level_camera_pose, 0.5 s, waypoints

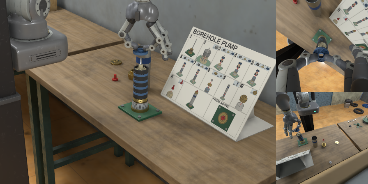R 22 557 1490, 0 100 0, 96 0 -28, 16, tips 0 -23 158, 30 94 176, 0 16 161, -30 94 176. Base. Camera 806, 1 44 90, 100 -2 0
R506639623500600500596500472016t500500500i500500500m500500500r500500500 B500500500

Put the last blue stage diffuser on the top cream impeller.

R506648622500600500596500472001t500504498m500494497
